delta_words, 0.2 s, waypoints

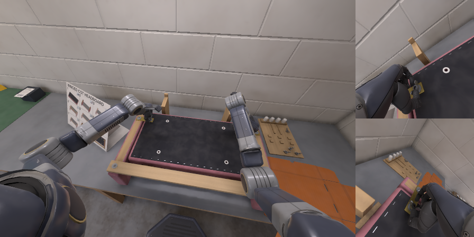R 353 574 424, 0 100 0, 100 0 -7, 12, tips 17 28 107, 17 65 108, 7 44 67, -10 41 58, -21 39 53. L -160 574 512, 1 100 0, -9 0 -100, 10, tips 18 -29 106, 18 -65 107, 7 -43 71, -10 -41 61, -22 -40 55. Base. Camera 738, 0 75 67, 100 0 0

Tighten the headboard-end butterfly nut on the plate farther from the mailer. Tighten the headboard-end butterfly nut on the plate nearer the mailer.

R up 8 tipaway 0 open 4t500497500i500503500m500500506r500499505l500500503 L up 8 tipaway 0 open 5t500504500i499496500m500499503r500502502l500501503 B500500500
